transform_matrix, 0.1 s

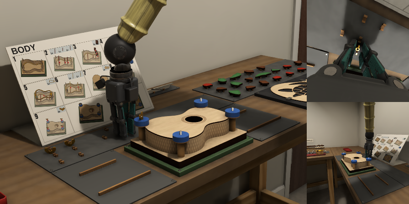R 767 -58 909, 1 0 -100, -17 -99 0, 19. Base. Camera -67 938 1437, 56 -76 -33, -81 -58 -4
matrix: 0.986 -0.165 0.006 0.767 -0.165 -0.986 0.003 -0.058 0.005 -0.004 -1.000 0.909; gripper: 0.019
base: 0.000 0.000 0.000

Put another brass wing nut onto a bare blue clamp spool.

matrix: 0.986 -0.165 0.006 0.767 -0.165 -0.986 0.003 -0.058 0.006 -0.004 -1.000 0.909; gripper: 0.000
